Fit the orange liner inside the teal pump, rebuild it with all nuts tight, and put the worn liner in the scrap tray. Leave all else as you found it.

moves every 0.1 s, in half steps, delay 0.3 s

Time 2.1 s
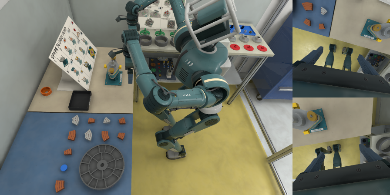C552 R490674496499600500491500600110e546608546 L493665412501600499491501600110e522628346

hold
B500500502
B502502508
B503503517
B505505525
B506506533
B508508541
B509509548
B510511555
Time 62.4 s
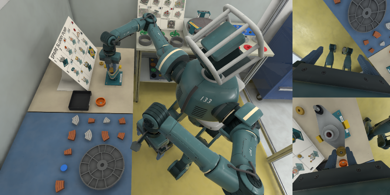C552 R463690446500600500599500490028e515639499 L517665317501600500439501579110e578628277

R499494502500380500500
R499494502500380500500
R500494500500380500500e496510499
R498494499500380500500
R498492499500382500500
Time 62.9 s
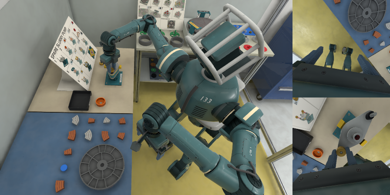C552 R463690446500600500552500585028e515642500 L517665317501600500439501579110e578628277

R500496500500388500500
R500500500500428500500
R500502500500474500500
hold
R500500500
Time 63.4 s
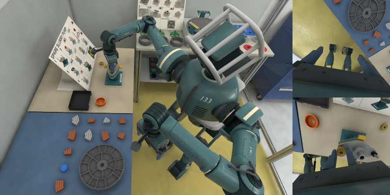C552 R463689446500600500451500587028e514643500 L518665317501600500439501579110e578628277

R500498500
R500486500
R500474500
R502474497
R505482489
R514490468
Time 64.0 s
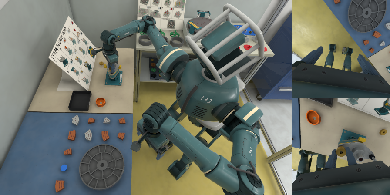C552 R463688446500600500447500585028e514643500 L518665317501600500439501579110e578628277

R524500446
R536524425
R543548411
R545574407
R546592406
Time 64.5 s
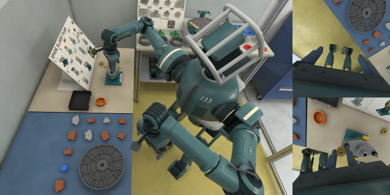C552 R466684439500600500447500585028e510645498 L518665317501600500439501579110e578628277

R548596407
R546590410
R538576425
R528564444e464546449
R517552468e482526473
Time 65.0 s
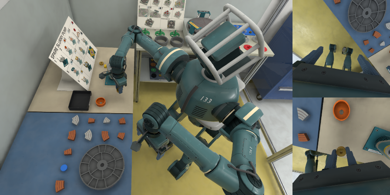C552 R478704414500600501447499585028e493656487 L518665317501600500439501579110e578628277

R506540487
R501528498
R500516500
R498506499
hold
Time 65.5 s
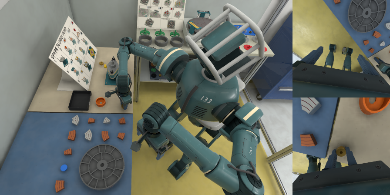C552 R484721401500600500447500585028e484667476 L518665317501600500439501579110e578628277

hold
R498508499500500500513
hold
R500504500
hold
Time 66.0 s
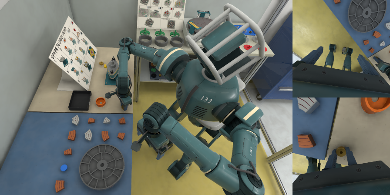C552 R484723401500600500447500585029e484667476 L518665317501600500439501579110e578628277

R501496498
R501482498
R498454503500500500488
R495424511500502500500
R486406529500506500500
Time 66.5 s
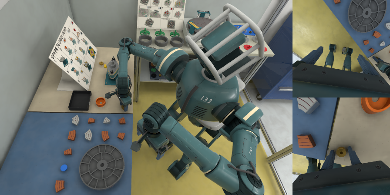C552 R484722401500600500447500585041e484667476 L518665317501600500439501579110e578628277

R473398552500510500500
R463398574500514500500
R457400589500520500500
R456420595503524499500
R453450599503526499500
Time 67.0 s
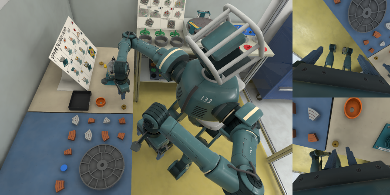C552 R480700409500600500452500588029e487660481 L518665317501600500439501579110e578628277

R453476596501526498500e567472544
R455492593500522500500e562480537
R462502578502516501500e548482525
R474510557502510501500
R483518532502506501500
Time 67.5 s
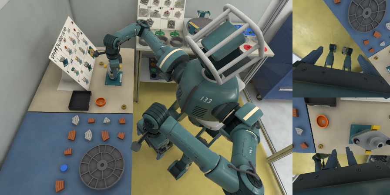C552 R468684435500600499473501596029e505648496 L518665317501600500439501579110e578628277

R493522514
R498520503
R500510500500500500500
hold
hold
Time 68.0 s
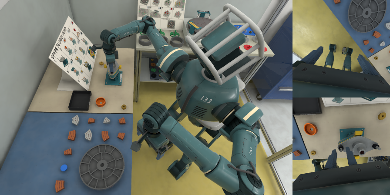C552 R463688446500600500479500598029e514644500 L518665317501600500439501579110e578628277

R501512498
R501524498
R500526500
R500518500500500500471
R500508500
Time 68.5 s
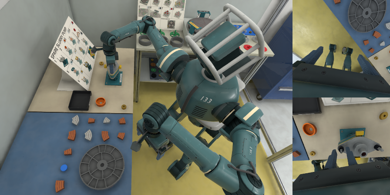C552 R463691446500600500479500598029e514644500 L518665317501600500439501579110e578628277

R500502500
hold
R500498500
R500486500
R500470500
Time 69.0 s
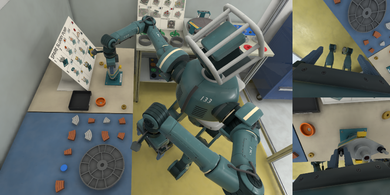C552 R463694446500600500480500598016e514644500 L518665317501600500439501579110e578628277

R500450500
R497440501
R487458498500504500500
R470488494500510500500
R442522493501520498500
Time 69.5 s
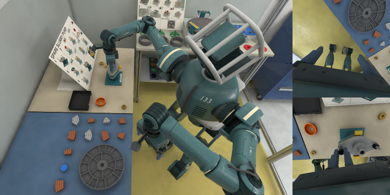C552 R463686446500600500480500598016e514644500 L518665317501600500439501579110e578628277

R418552489500528500500
R403580486500532500500
R401598487501532503500
R420602490501526503500
R444596494501518503500
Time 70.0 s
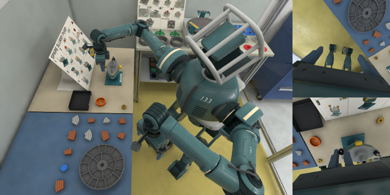C552 R449689444501600500496500600016e504648495 L518665317501600500439501579110e578628277

R469584496501510503500
R489572498
R500556500
R500544500
R500528500
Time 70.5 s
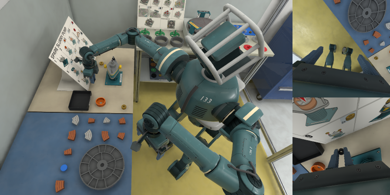C552 R433714442500600500514500599016e493656487 L517665317501600500439501579110e578628277

R500518500
hold
hold
hold
R500508500500500500513
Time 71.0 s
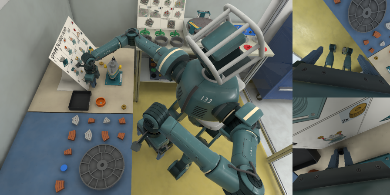C552 R433722442499600500514500599016e492658486 L518665317501600500439501579110e578628277

hold
hold
hold
R501494496
R501474496
R500438500500512500500
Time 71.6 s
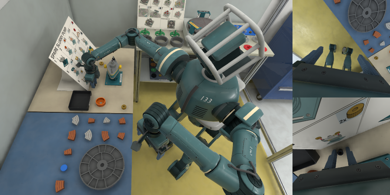C552 R433723443499600500514500599029e492658486 L518665317501600500439501579110e578628277

R503400507500532500500
R514380519500560500500
R525374534500592500500
R538382547500610500500
R550406558501614498500e544476534
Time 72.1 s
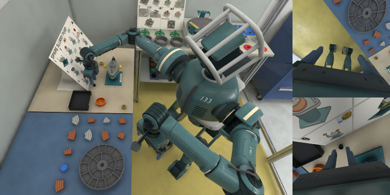C552 R433710442500600500525500597029e493656487 L518665317501600500439501579110e578628277

R556438564501618498500
R555472565500618500500
R555494565500614500500
R557502567500616500500
R554506560500616500500e577474525
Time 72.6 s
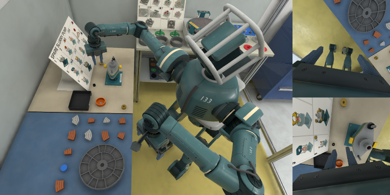C552 R444683455500600500594500533029e504648495 L518665317501600500439501579110e578628277

R548514554500616500500
R535524541500604500500
R523532527498584499500
R512528515500556500500
R504514505501526498500
